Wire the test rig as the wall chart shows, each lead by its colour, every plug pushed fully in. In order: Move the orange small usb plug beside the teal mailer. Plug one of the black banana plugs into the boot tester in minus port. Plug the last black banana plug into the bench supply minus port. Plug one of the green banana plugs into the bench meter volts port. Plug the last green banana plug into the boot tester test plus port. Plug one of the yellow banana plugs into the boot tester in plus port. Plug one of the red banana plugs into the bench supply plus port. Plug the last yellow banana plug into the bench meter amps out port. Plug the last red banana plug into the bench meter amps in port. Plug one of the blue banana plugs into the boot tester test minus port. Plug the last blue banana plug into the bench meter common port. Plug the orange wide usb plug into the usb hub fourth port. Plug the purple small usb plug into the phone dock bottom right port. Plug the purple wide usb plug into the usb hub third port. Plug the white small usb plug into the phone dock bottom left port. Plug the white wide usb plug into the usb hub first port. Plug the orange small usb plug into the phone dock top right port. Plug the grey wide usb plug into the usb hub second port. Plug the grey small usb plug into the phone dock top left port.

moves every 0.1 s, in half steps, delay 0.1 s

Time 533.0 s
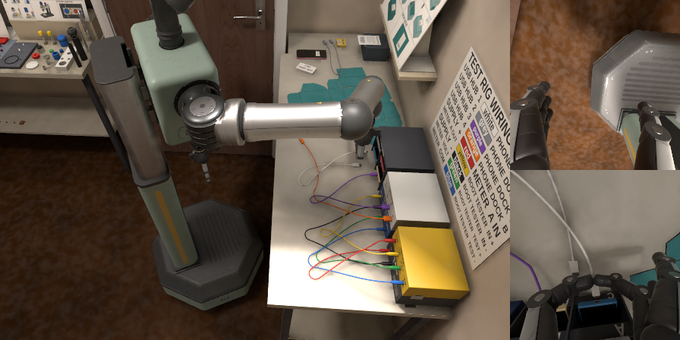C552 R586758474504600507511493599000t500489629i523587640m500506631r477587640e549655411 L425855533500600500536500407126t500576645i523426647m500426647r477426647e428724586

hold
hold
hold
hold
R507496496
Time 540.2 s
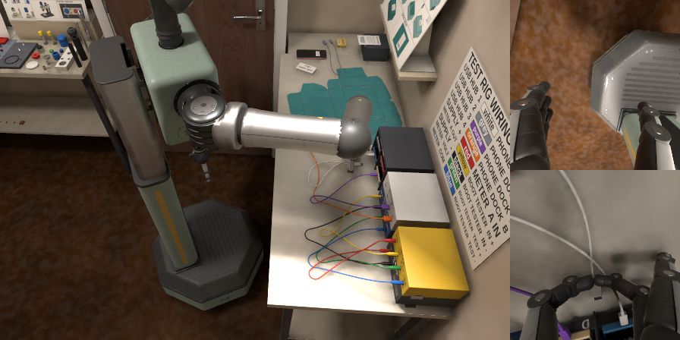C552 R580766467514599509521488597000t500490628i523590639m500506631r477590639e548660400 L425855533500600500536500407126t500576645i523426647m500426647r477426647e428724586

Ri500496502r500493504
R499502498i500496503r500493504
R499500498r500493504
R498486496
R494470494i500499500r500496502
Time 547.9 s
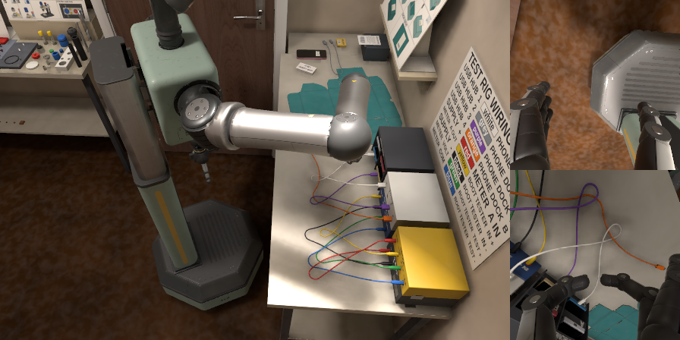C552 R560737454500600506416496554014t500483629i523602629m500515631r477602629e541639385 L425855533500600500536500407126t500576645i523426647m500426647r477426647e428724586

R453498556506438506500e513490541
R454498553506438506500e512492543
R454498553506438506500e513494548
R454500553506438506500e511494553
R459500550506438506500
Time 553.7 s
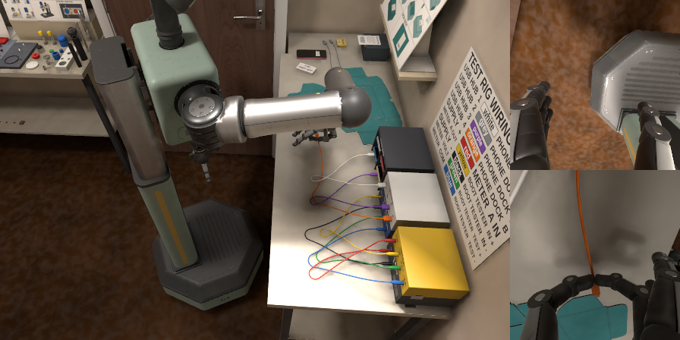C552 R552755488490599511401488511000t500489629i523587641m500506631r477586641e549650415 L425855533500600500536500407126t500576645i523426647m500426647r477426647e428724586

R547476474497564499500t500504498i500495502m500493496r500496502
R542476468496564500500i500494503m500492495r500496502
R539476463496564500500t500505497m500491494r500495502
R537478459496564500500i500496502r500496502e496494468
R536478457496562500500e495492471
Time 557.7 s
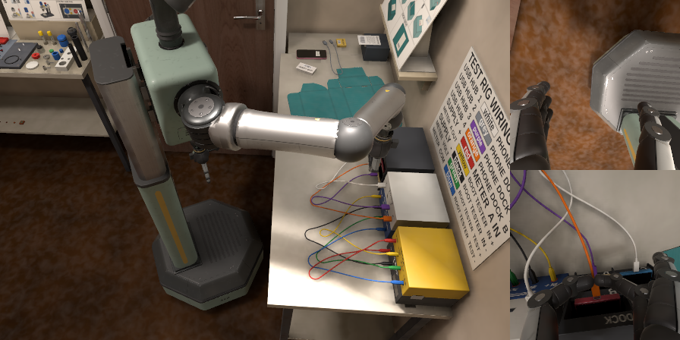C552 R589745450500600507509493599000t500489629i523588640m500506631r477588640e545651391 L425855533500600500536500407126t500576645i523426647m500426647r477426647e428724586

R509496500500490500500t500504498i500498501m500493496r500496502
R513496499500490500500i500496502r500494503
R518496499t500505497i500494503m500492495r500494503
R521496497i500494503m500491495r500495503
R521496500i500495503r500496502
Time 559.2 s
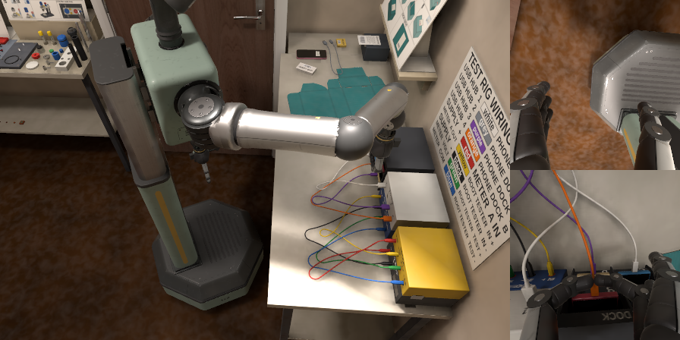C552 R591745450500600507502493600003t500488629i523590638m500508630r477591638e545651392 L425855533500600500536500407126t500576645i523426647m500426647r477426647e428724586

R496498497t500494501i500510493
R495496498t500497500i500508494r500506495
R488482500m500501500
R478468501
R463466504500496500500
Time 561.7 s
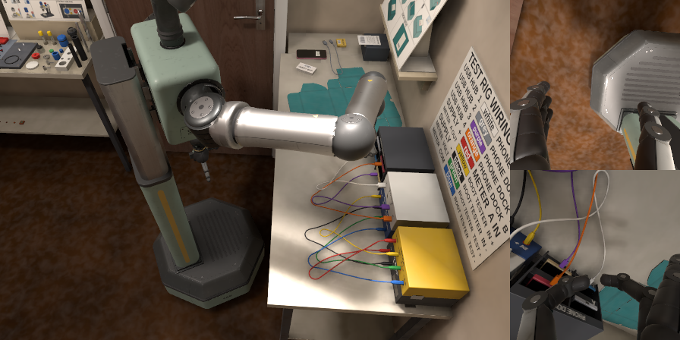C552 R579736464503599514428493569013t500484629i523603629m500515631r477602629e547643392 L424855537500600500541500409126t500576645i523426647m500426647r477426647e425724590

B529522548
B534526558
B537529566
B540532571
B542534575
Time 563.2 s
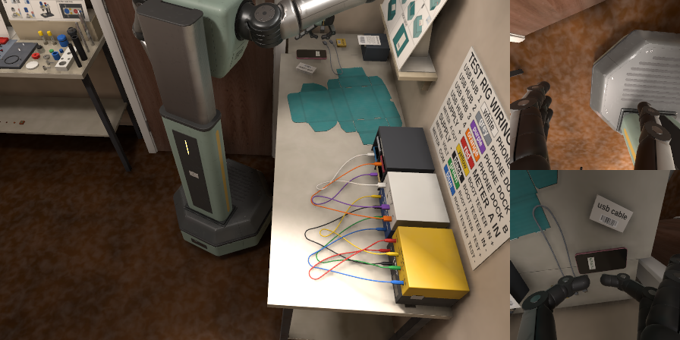C552 R561736631494599512401493508013t500484629i523603629m500515631r477602629e583643554 L396855589500600500589500455126t500576645i523426647m500426647r477426647e363724630

hold
hold
hold
hold
hold
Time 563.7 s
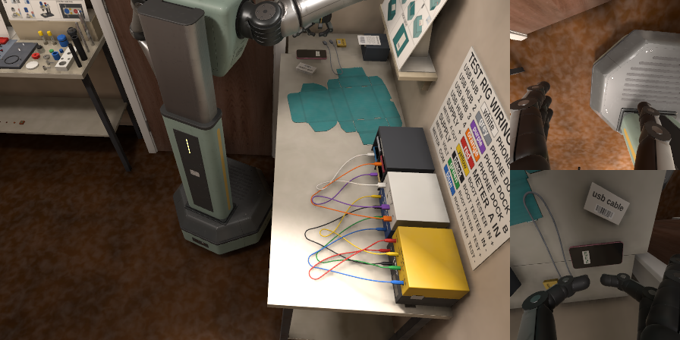C552 R561736632494599512400493507013t500484629i523603629m500515631r477602629e583643556 L396855589500600500590500456126t500576645i523426647m500426647r477426647e362724630

hold
hold
hold
hold
hold
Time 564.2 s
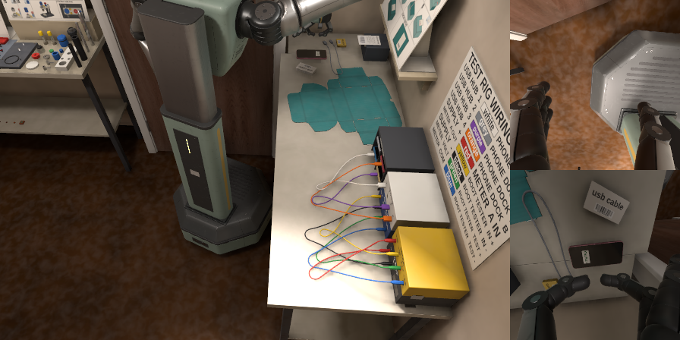C552 R561736632494599512400493507013t500484629i523603629m500515631r477602629e583643556 L396855589500600500590500456126t500576645i523426647m500426647r477426647e362724630

R510504515
R525510532
R541518550
R554522564
R557526571
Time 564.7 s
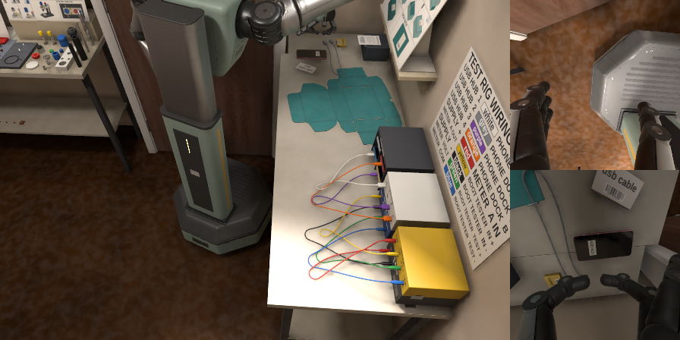C552 R569740643494599512401493507013t500484629i523603629m500515631r477602629e580645565 L396855589500600500590500456126t500576645i523426647m500426647r477426647e362724630

R555524570502500499500
R543516554e471514555
R528510535e477506538
R513504516
hold
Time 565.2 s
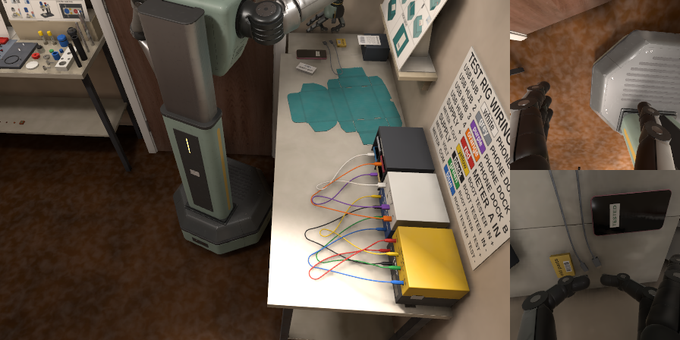C552 R579745656493599512401493507013t500484629i523603629m500515631r477602629e573648577 L396855589500600500590500456126t500576645i523426647m500426647r477426647e362724630

hold
hold
R497518499t500499500m500501500
R496540502501498497500
R495558503501496497500
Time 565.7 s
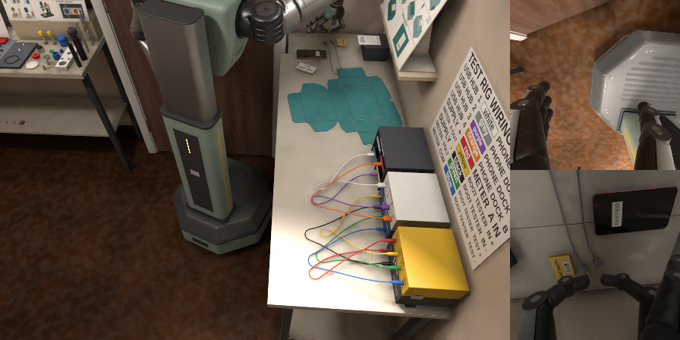C552 R579749657494599513400494507014t500483629i523603629m500515631r477602629e573651578 L396855589500600500590500456126t500576645i523426647m500426647r477426647e362724630

R495568503501496497500
R495560503
R496544500
R497534499
R498528501
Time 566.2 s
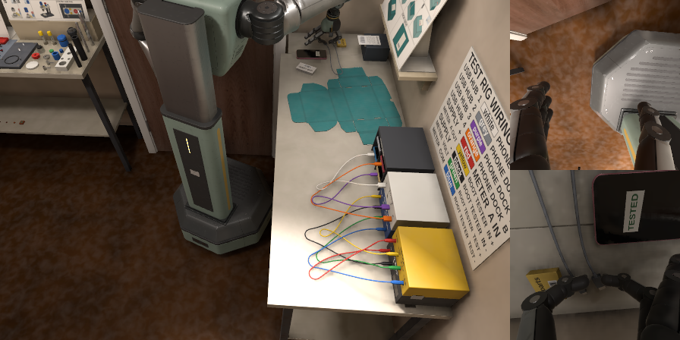C552 R578765658495599513400495505015t500483629i523603629m500516631r477602629e571660582 L396855589500600500590500456126t500576645i523426647m500426647r477426647e362724630

R498514501
hold
hold
Rt500499501
R499500498
hold
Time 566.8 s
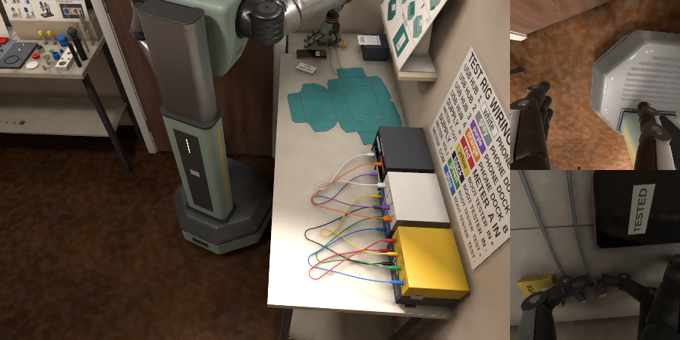C552 R578766658495599513400495505015t500483628i523603629m500516631r477602629e571661582 L396855589500600500590500456126t500576645i523426647m500426647r477426647e362724630

Rt500501501m500498500
Rt500505501m500495500
hold
R499502498500498500500t500504500m500495500
Rt500504500m500495500
R496500497500500500500m500495500
Rt500503500m500495500
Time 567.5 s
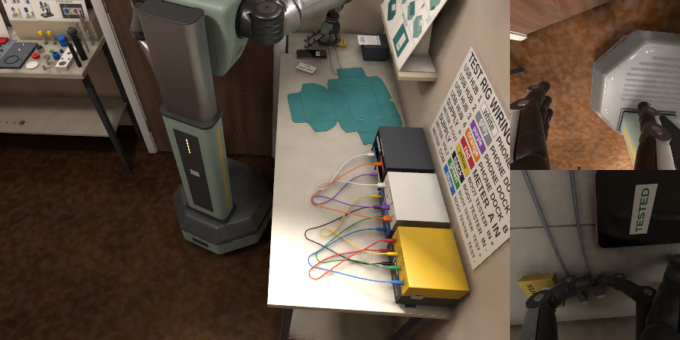C552 R579767658496599513400495504002t500488629i523603629m500509631r477602629e571661582 L396855589500600500590500456126t500576645i523426647m500426647r477426647e362724630

R498502496t500504500m500495500
Rt500500499m500498499
Rt500502498i500498502m500495497r500498502
R499502498t500503498i500496504m500494496r500496503
Ri500495505r500495504
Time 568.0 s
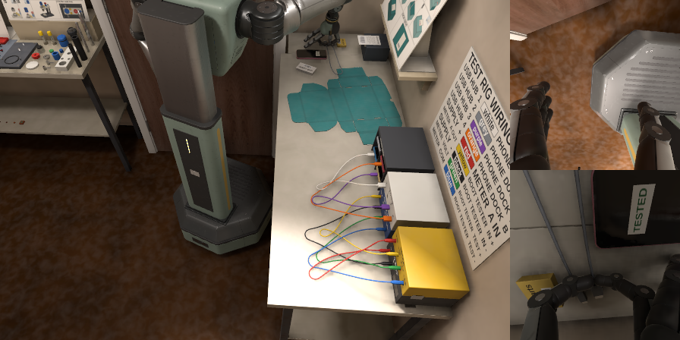C552 R578767658496599513400495504000t500489628i523602630m500506631r477601630e571661583 L396855589500600500590500456126t500576645i523426647m500426647r477426647e362724630

Ri500495504r500495504
Ri500496503r500496503
R501502497r500496503
Ri500498502r500496503
hold
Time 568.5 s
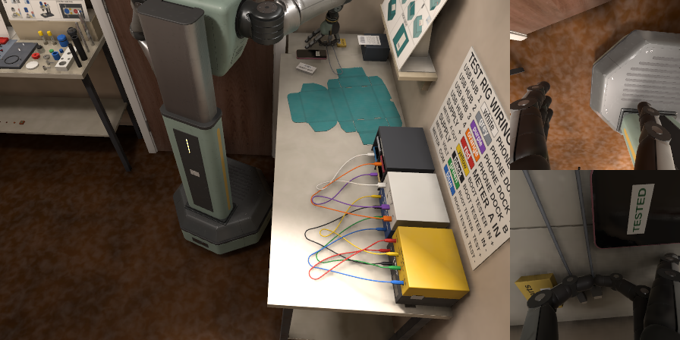C552 R578767658495599513400494504000t500489629i523597634m500506630r477595635e571661583 L396855589500600500590500456126t500576645i523426647m500426647r477426647e362724630

Ri500498502r500496503
R501502497
R499496498500500500500r500497502
R501482497
R502466495501500497500
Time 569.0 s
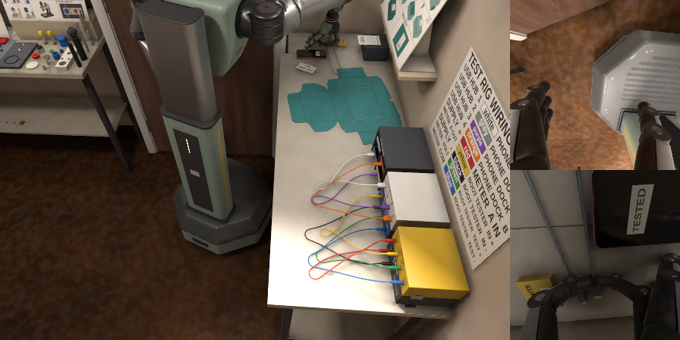C552 R578766658495599513400494504000t500490629i523596635m500506630r477590638e571661582 L396855589500600500590500456126t500576645i523426647m500426647r477426647e362724630

R500452484501506497500i500499501r500498502
R499442469500512500500t500502499m500496498r500497502
R499430448498518501500r500498501
R499422428498522501500
R497430408498522501500m500495498
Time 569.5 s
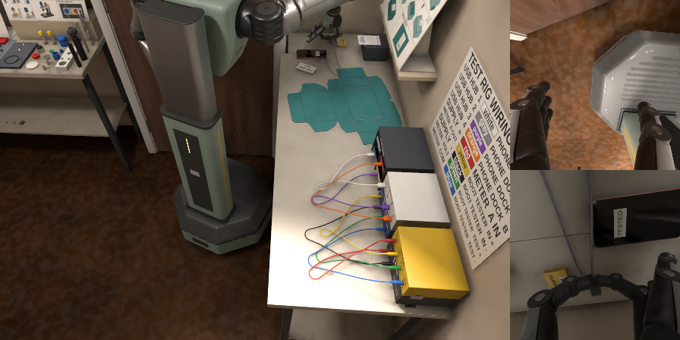C552 R578751650497599513401495515000t500489629i523594637m500506631r477587640e579651568 L396855589500600500590500456126t500576645i523426647m500426647r477426647e362724630

R498446394498522501500t500503498m500494497r500499500e537472402
R499470391497530504500i500499501r500498501e531486403
R497488392498540505500
R497496387497540504500
R499496377497534504500i500501499r500501500
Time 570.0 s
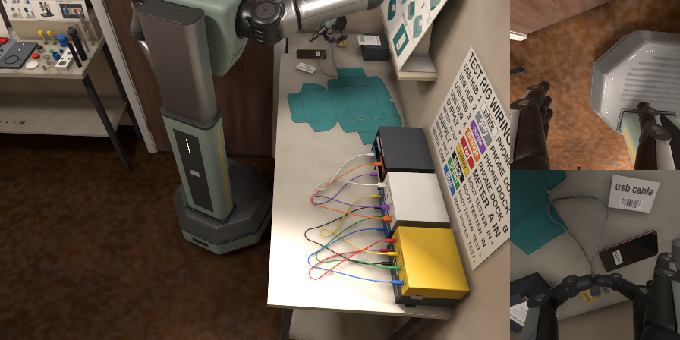C552 R578741621499599513410493543000t500489629i523592638m500506631r477585641e588649539 L396855589500600500590500456126t500576645i523426647m500426647r477426647e362724630

R498496371497532504500
R496496372497532504500
R496496372497532504500
R496498381499530503500
R497498420499520503500i500504497r500501499
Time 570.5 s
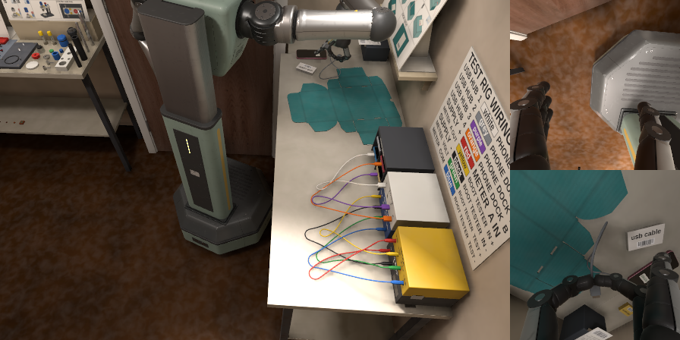C552 R578740586500599512428492569000t500489629i523590639m500506631r477587641e585659503 L396855589500600500590500456126t500576645i523426647m500426647r477426647e362724630

R497498461498510501500
R498498480497506499500
R498498480498504501500i500503498m500495497r500499500
R497498479498504501500t500502499m500496498r500499500
R496498477500506500500r500501500
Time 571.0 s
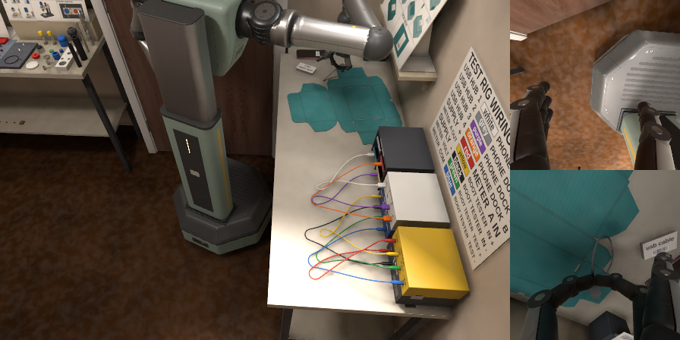C552 R578740575500599511435491575000t500489629i523592638m500506631r477587640e583662496 L396855589500600500590500456126t500576645i523426647m500426647r477426647e362724630

R496498477500506500500
R499498478500504500500i500501499e491498480 Le501500502
R499498478498504501500
R498498476498506501500
R499496478500506500500
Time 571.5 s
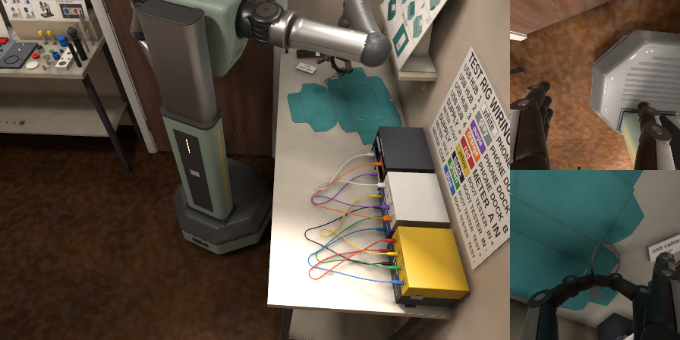C552 R578740569500599510439492579000t500489629i523592638m500506631r477588640e580662490 L396855589500600500590500456126t500576645i523426647m500426647r477426647e362724631

R497496461501510502500e480498459
R497498420501520502500e452486421 Le500498500
R495498384499530503500e425464393
R495496370499532503500e408440391
R497494369499532503500e397418408
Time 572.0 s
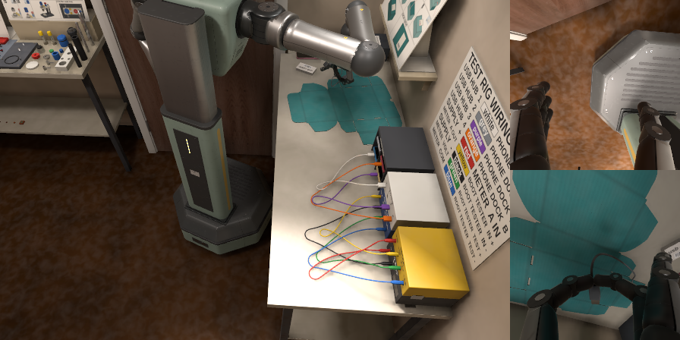C552 R578740549500599511454491588000t500489629i523591639m500505631r477588640e564655468 L396855589500600500590500456126t500576645i523426647m500426647r477426647e362724631

R497494374499532503500e392406425
R499496375499532503500e390428437
R499496373499532503500e390456446
R498496371499532503500e393476454
R499496373499532503500e400482464
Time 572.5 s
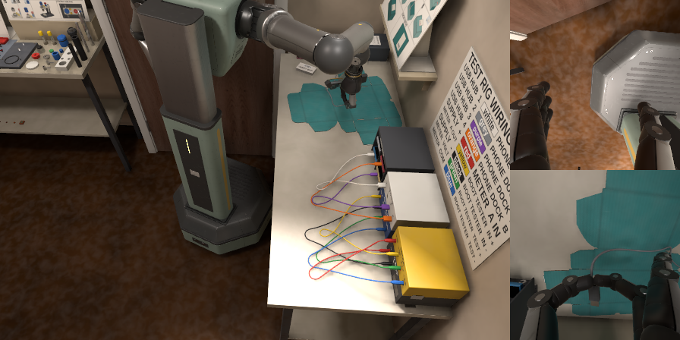C552 R578739513501600510483491598000t500489629i523591639m500505631r477588640e534638451 L396855589500600500590500456126t500576645i523426647m500426647r477426647e362724631

R497498392499528503500e427474483
R497500436496518502500e470446507
R498500471e502426529
R499500487498504501500e517414543
R499498487500506500500e529396566
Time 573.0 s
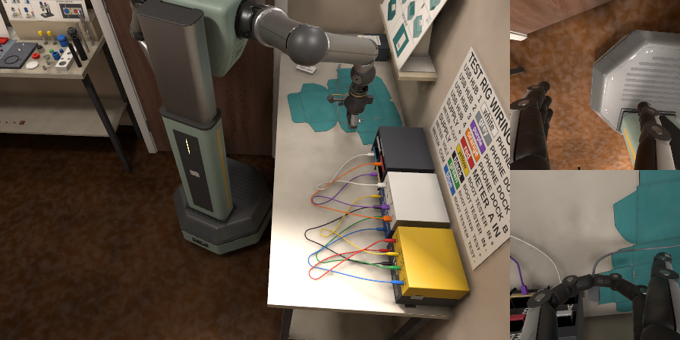C552 R578739493501600508501492600000t500489629i523591639m500505631r477588640e527623454 L396855589500600500590500456126t500576645i523426647m500426647r477426647e362724631

R498498483t500503498m500496497e542388589
R497496481500504500500t500504498i500502498m500495497r500498501e546404596
R498496483i500501499m500494497r500497502e532444567
R499498485502504499500i500501499m500495497r500496502e515472535
R498498483502504499500t500503499m500496498e506486519
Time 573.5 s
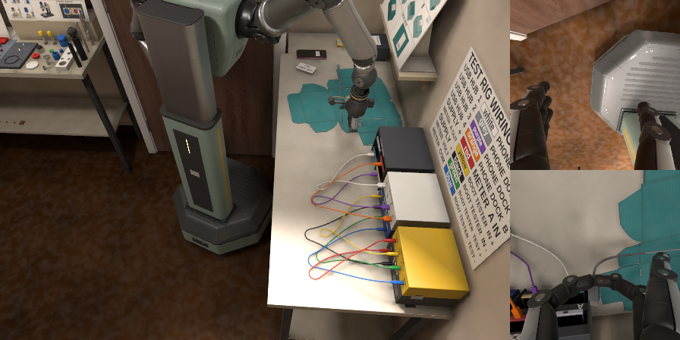C552 R578738489501600508504492600000t500490629i523589640m500505631r477586641e536602474 L396855589500600500590500456126t500576645i523426647m500426647r477426647e362724631

R497498481500504500500i500505497r500500499e505490513
R498498483500504500500i500506496r500502498e503492510
R499498482500504500500r500503498e503494510
R499498473500506500500e503494510
R497498465500508500500e501494506
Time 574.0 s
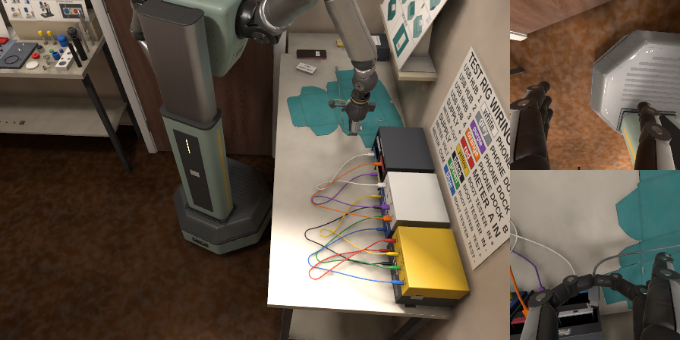C552 R578738484501600508509492599000t500490629i523593638m500505631r477586640e537600477 L396855589500600500590500456126t500576645i523426647m500426647r477426647e362724631

R498498476500506500500e501496502
Re501498502
R497498499
hold
hold
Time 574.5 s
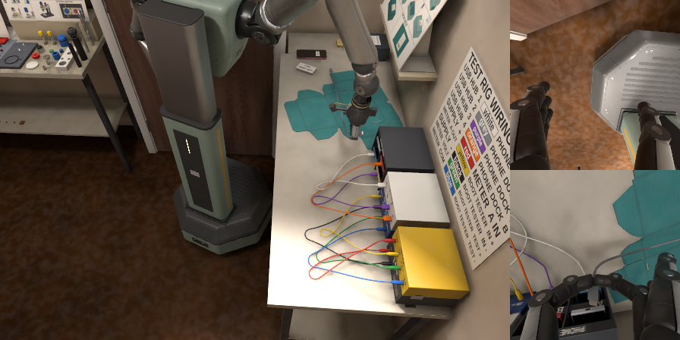C552 R578738480501600508512492599000t500490629i523593637m500505631r477587640e537600477 L396855589500600500590500456126t500576645i523426647m500426647r477426647e362724631

hold
Ri500501499r500501500
B497500500
B488501500
B476501500
B463501499
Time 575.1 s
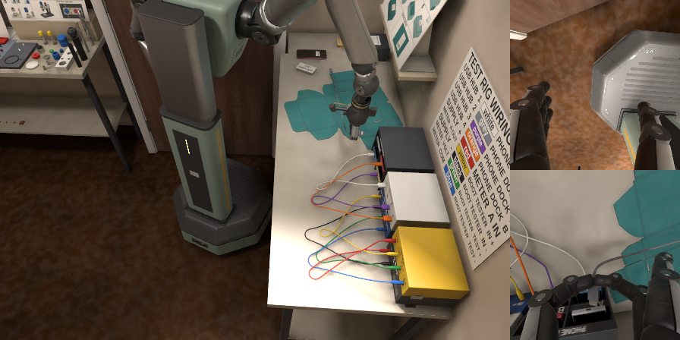C552 R576738479501600508512492599000t500490629i523591638m500506631r477588640e535600473 L394855587500600500590500456126t500576645i523426647m500426647r477426647e360724626

R494498489t500503498m500495497 B453502498
B445503499
B440503499
B438502499
B439502499
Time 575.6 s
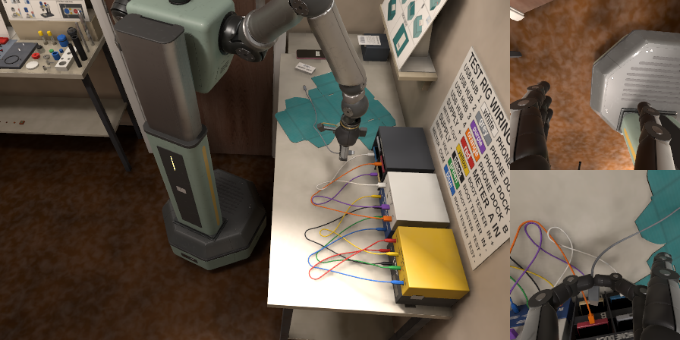C552 R562738451501600508513492599000t500490629i523591639m500505631r477588640e520600445 L380855561500600500590500455126t500576645i523426647m500426647r477426647e346724600

B443503499
B448503498
B456502499
B466501499
B478501500
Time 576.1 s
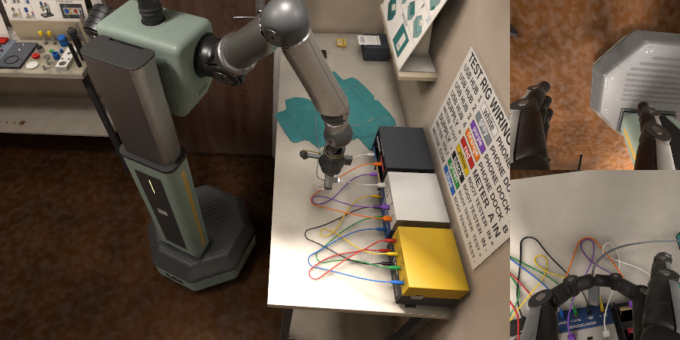C552 R547738425501600509513491599000t500490629i523591639m500505631r477588640e507600422 L367855536500600500589500455126t500576645i523426647m500426647r477426647e333724577

B490500500
hold
hold
hold
hold
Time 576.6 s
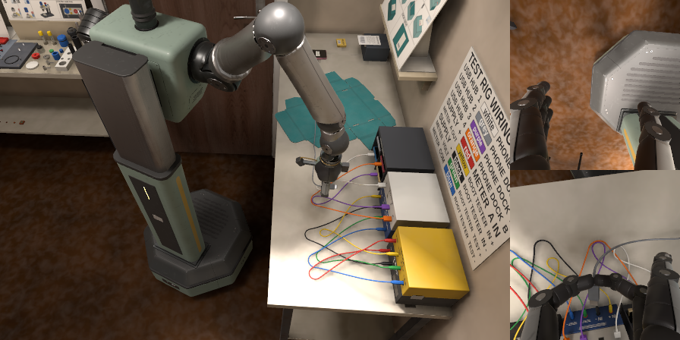C552 R546738423501600508513492599000t500490629i523591639m500505631r477588640e506600420 L365855533500600500589500455126t500576645i523426647m500426647r477426647e332724575

hold
hold
hold
L501500502
R507498501
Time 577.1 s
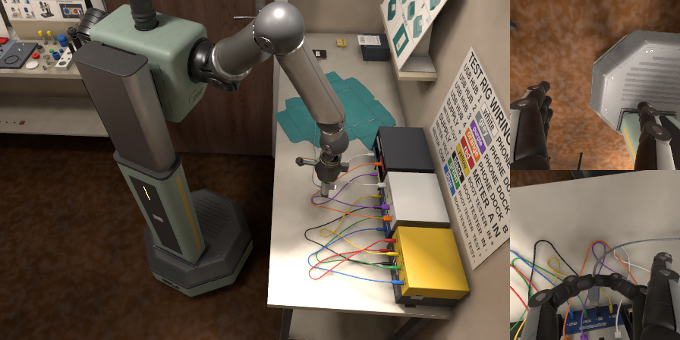C552 R546738422501600508513492599000t500490629i523591639m500505631r477588640e506600420 L365855533500600500589500455126t500576645i523426647m500426647r477426647e332724575

R523498496
R546498493
R569498489
R585498488
R590498489
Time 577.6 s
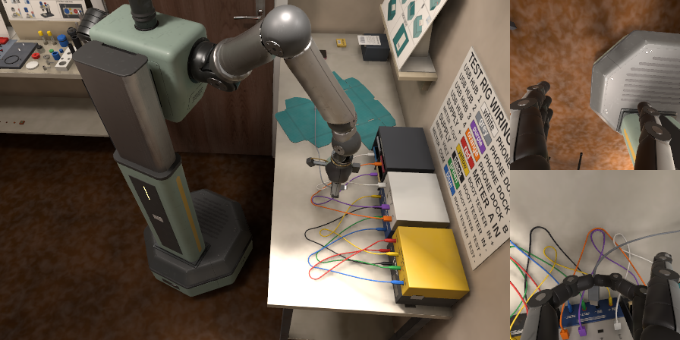C552 R558738421501600508513492599000t500490629i523591639m500505631r477588640e513604420 L365855533500600500589500455126t500576645i523426647m500426647r477426647e332724575

R584498490497500499500
R567502493
R553510493
R540522494
R532526496
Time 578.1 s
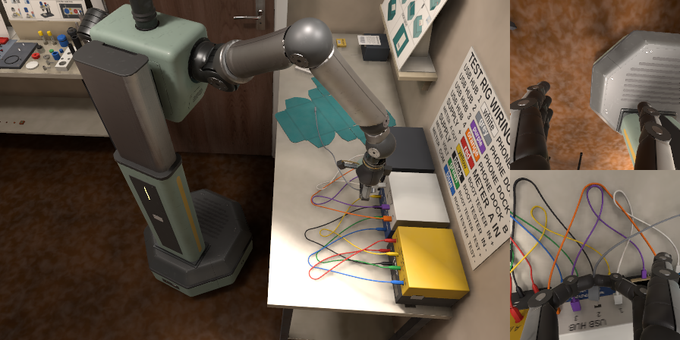C552 R578740419501600507513493599000t500490629i523591639m500505631r477588640e524613422 L365855533500600500589500455126t500576645i523426647m500426647r477426647e332724575

R526526497
R520520498
hold
hold
hold
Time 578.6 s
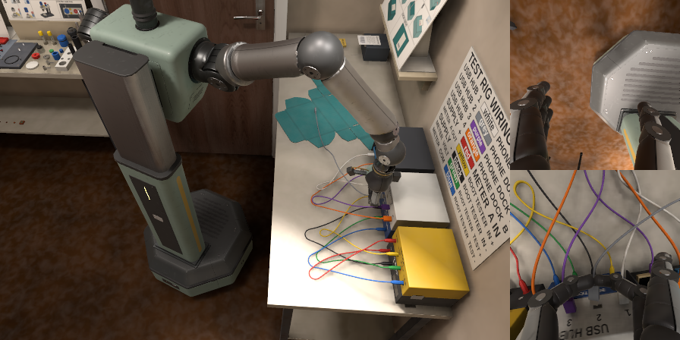C552 R584745418501600507513492599000t500490629i523591639m500505631r477588640e528617422 L365855533500600500589500455126t500576645i523426647m500426647r477426647e332724575

hold
hold
R500500500495498503500
R500500500489496504500
R503498501481494506500
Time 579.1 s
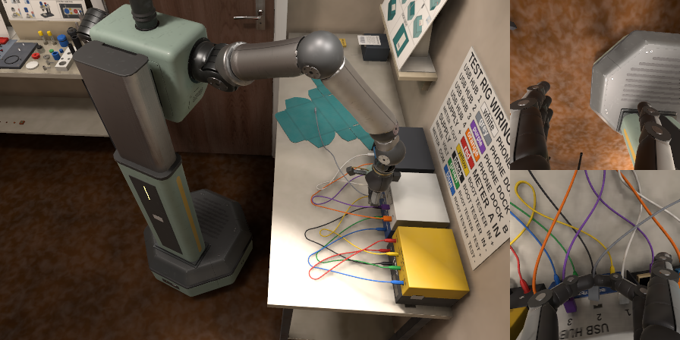C552 R584745418500600505512495599000t500490629i523591639m500505631r477588640e529617424 L365855533500600500589500455126t500576645i523426647m500426647r477426647e332724575

R505498502474494510500
R505498502472492511500
R505498502474492510500
R503498501479494507500
R502498499484496504500
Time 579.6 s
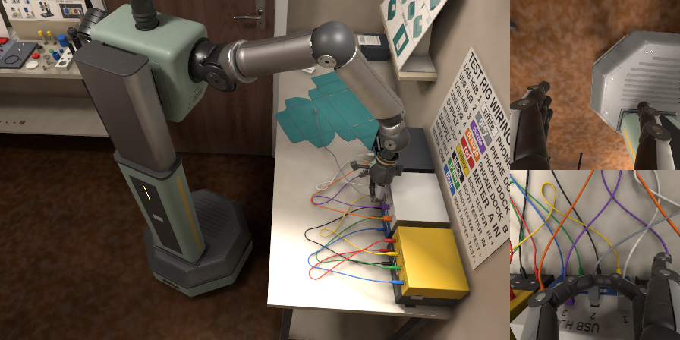C552 R585745418492598481505519598000t500490629i523591639m500505631r477588640e538619435 L365855533500600500589500455126t500576645i523426647m500426647r477426647e332724575

R499498498492498502500 L497500499
hold
hold
hold
R499500498
R501502497
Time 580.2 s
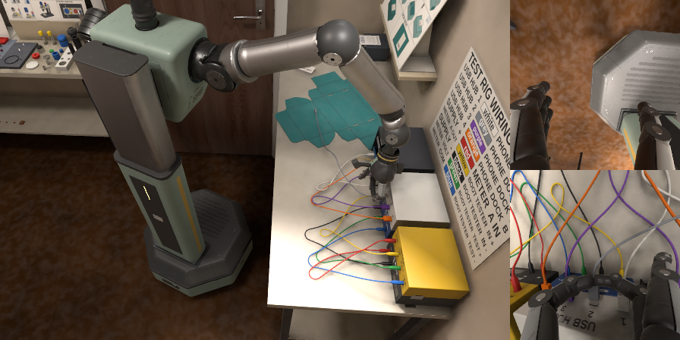C552 R586745418490597476503524597000t500490629i523591639m500505631r477588640e539620437 L365855533500600500589500455126t500576645i523426647m500426647r477426647e332724575

R501504497
R501502497
R504500498
R504498498
R504494500504498495500i500502498m500494497r500499501
